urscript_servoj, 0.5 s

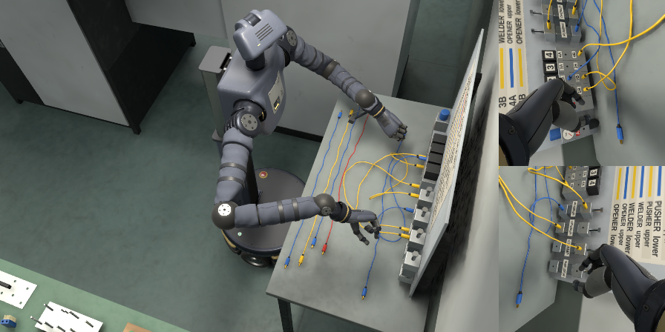R joints 52 81 -55 110 58 -38 -27, 577 -419 203, 54 -44 -72, 62 78 0, 12, tips 15 28 124, 15 66 126, 7 44 74, -10 40 66, -22 39 59. L joints 31 28 -43 111 10 -66 -20, 594 125 98, 60 38 -71, -54 84 -1, 11, tips 15 -28 124, 15 -65 125, 6 -43 74, -10 -40 66, -22 -39 59. Torso joints 743. Base. Camera 582 -1163 1689, -27 50 -82, 94 34 -11
servoj([0.9067, 1.4122, -0.9652, 1.9243, 1.0189, -0.6714, -0.4686]) # right
rq_move(224) # right
set_thumb([0.015, 0.028, 0.124]) # right
set_index([0.015, 0.066, 0.126]) # right
set_middle([0.007, 0.044, 0.074]) # right
set_ring([-0.010, 0.040, 0.066]) # right
set_little([-0.022, 0.039, 0.059]) # right
servoj([0.5493, 0.4868, -0.7592, 1.9306, 0.1803, -1.1538, -0.3491]) # left
rq_move(225) # left
set_thumb([0.015, -0.028, 0.124]) # left
set_index([0.015, -0.065, 0.125]) # left
set_middle([0.006, -0.043, 0.074]) # left
set_ring([-0.010, -0.040, 0.066]) # left
set_little([-0.022, -0.039, 0.059]) # left
set_torso([0.743])
set_base([0.000, 0.000, 0.0000])

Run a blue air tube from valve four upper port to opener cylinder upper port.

servoj([0.8718, 1.3272, -1.0121, 1.8853, 0.5723, -0.8683, 0.0542]) # right
rq_move(223) # right
set_thumb([0.016, 0.028, 0.124]) # right
servoj([0.5341, 0.3625, -0.7338, 1.8776, -0.1092, -1.3841, -0.1398]) # left
set_thumb([0.015, -0.029, 0.124]) # left
set_index([0.015, -0.066, 0.125]) # left
set_torso([0.745])
set_base([0.000, 0.000, -0.0001])
